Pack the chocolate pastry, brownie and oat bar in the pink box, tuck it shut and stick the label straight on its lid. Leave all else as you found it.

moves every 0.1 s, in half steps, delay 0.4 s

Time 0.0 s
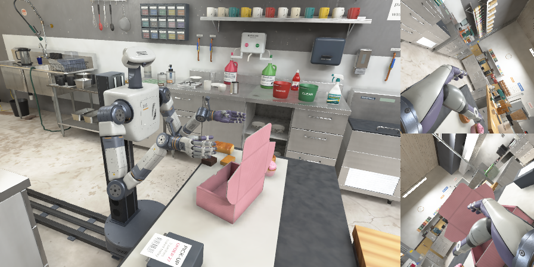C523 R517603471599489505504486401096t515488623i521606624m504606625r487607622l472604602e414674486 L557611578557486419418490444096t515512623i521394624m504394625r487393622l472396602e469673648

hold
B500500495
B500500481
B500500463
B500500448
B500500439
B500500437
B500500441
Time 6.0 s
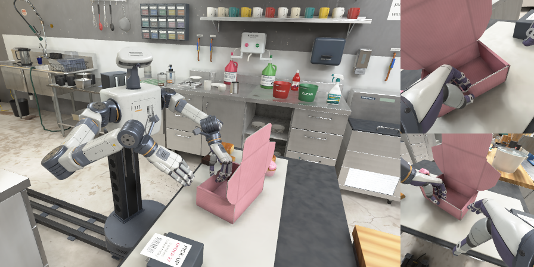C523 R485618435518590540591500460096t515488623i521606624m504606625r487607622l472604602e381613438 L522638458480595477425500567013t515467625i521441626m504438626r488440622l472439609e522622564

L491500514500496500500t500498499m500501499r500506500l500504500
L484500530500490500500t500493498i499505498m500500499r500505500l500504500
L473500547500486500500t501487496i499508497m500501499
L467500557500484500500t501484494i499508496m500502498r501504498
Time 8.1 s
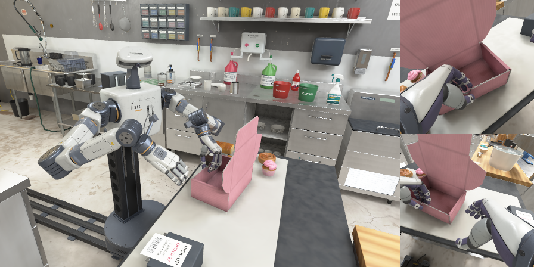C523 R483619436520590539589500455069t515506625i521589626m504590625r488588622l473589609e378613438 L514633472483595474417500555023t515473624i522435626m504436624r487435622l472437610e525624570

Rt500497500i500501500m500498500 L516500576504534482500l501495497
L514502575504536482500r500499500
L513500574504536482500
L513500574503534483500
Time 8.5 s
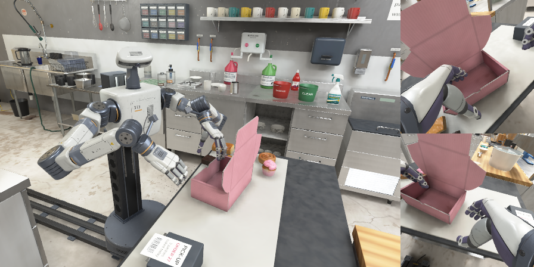C523 R483619436520590539589500455049t516518624i521580625m504584625r488584622l473586609e378613438 L516621482488597478426506567096t515510624i521394624m504397626r488395622l471399604e531618579

Rt500499500 L514500575505534484500
L514500575506534483500
L514500575504534482500
L514500575504536482500
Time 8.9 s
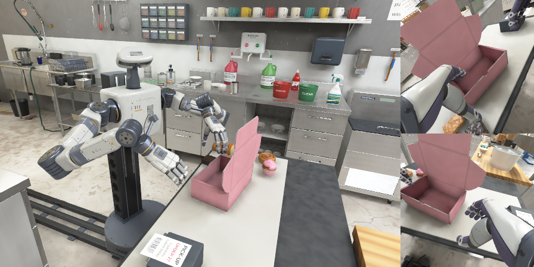C523 R483619436520590539589500455057t515511624i521583625m504583625r488584622l473586609e378613438 L519621496495598482444512582096t515512623i521394624m504394626r488393622l473398603e535619592

L514500575503536483500
L514504575503534483500
L514508575504534482500
L514514575504534482500
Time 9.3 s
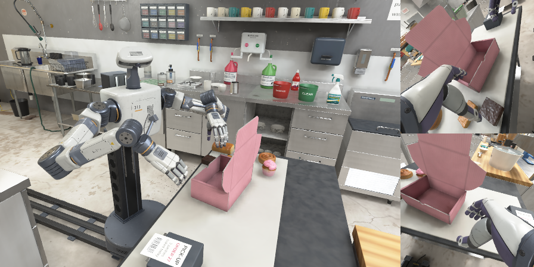C523 R483619436520590539589500455058t515510624i521583625m504583625r488584622l473586609e378613438 L522621513505599486470515594096t515512623i521394624m504394626r488393622l473398603e537618614

L514518575504534482500
L515522578504534482500
L516522576504534482500
L514522575506536483500
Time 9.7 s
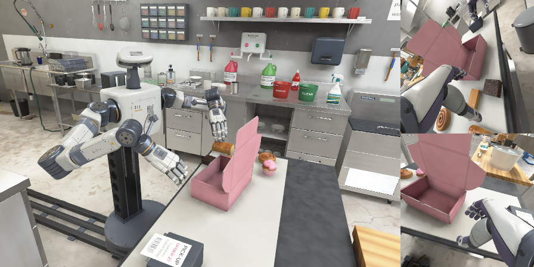C523 R483619436520590539589500455058t515510624i521583625m504583625r488584622l473586609e378613438 L525622527513598486493515599096t515512623i521394624m504394626r488393622l473398603e535617628

L514522572505534484500
L512518560504526486500
L510514544502520489500
L505508522
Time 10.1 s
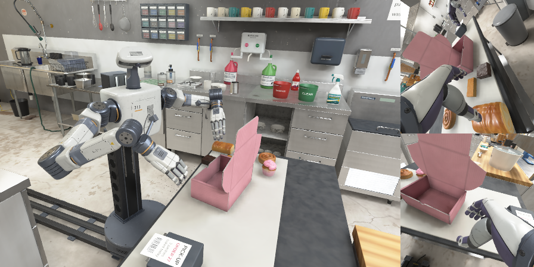C523 R483619436520590539589500455058t515510624i521583625m504583625r488584622l473586609e378613438 L528626543523596485519511598096t515512623i521394624m504394626r488393622l473398603e528613648

L502502508501504498500
L500500500
hold
hold
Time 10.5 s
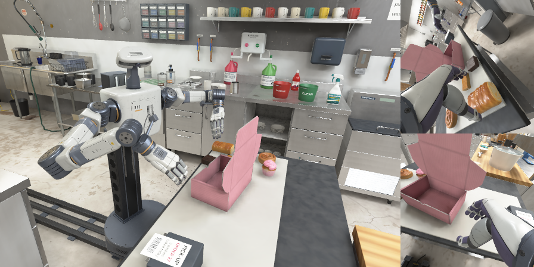C523 R483619436520590539589500455058t515510624i521583625m504583625r488584622l473586609e378613438 L531630556529594482540506592096t515512623i521394624m504394626r488393622l473397603e519604664

hold
hold
hold
hold
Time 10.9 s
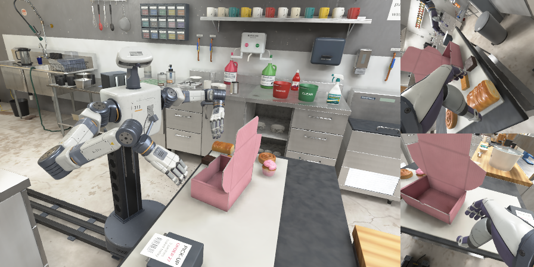C523 R483619436520590539589500455058t515510624i521583625m504583625r488584622l473586609e378613438 L531630556529594482540505591096t515512623i521394624m504394626r488393622l473397603e519604664

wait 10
L507518497
L511538493
L516554489
L518558486
L517554487
L514546490
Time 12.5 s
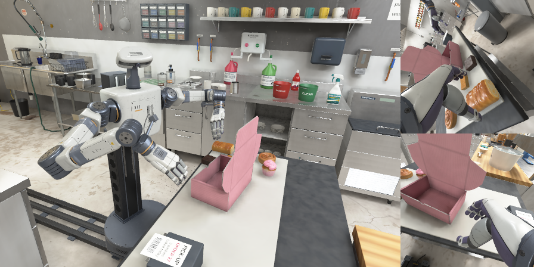C523 R483619436520590539589500455058t515510624i521583625m504583625r488584622l473586609e378613438 L532632555529594482540505591096t515512623i521394624m504394626r488393622l473397603e519605664

L511536493
L509528494
L505516496
L501506498
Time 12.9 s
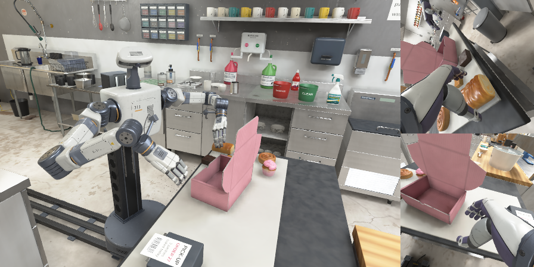C523 R483619436520590539589500455058t515510624i521583625m504583625r488584622l473586609e378613438 L535643553529594482540505591096t515512623i521394624m504394626r488393622l473397603e520609662

hold
hold
hold
hold
